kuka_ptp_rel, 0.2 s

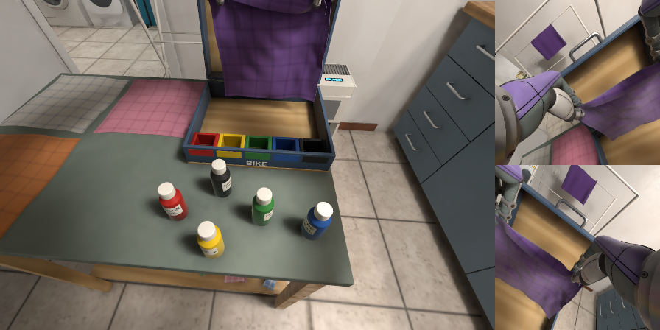R joints 131 25 -71 77 56 -79 45, 695 -80 277, 20 2 -98, 98 7 21, 0, tips 15 37 126, 20 51 126, 4 51 126, -13 47 122. L joints 135 28 -77 79 59 -78 50, 695 103 277, 21 0 -98, -98 0 -21, 0, tips 15 -36 125, 21 -51 126, 5 -50 125, -12 -47 121. Torso joints 319. Base. Head 5 52. Camera 190 7 393, 61 5 -79, 9 -100 0

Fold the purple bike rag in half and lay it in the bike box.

; hold
